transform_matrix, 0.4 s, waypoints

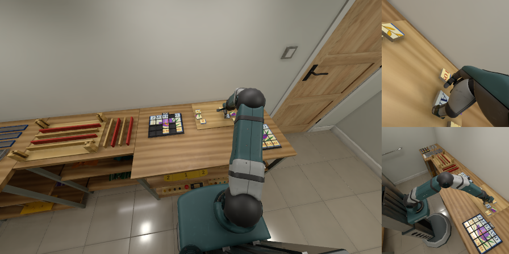R 711 -212 45, -3 -10 -99, 98 -19 -1, 33, tips 15 13 125, 15 80 126, 7 43 74. Base. Head -8 51. Camera 15 161 796, 62 -9 -78, -14 -99 0
matrix: 0.185 0.982 -0.027 0.711 0.977 -0.187 -0.101 -0.212 -0.104 -0.007 -0.995 0.045; gripper: 0.033; thumb: 0.015 0.013 0.125; index: 0.015 0.080 0.126; middle: 0.007 0.043 0.074
base: 0.000 0.000 0.000
head: -0.141 0.891

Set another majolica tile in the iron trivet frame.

matrix: 0.203 0.979 -0.023 0.707 0.973 -0.204 -0.110 -0.233 -0.113 0.000 -0.994 0.042; gripper: 0.034; thumb: 0.015 0.014 0.125; index: 0.015 0.081 0.126
head: -0.141 0.890
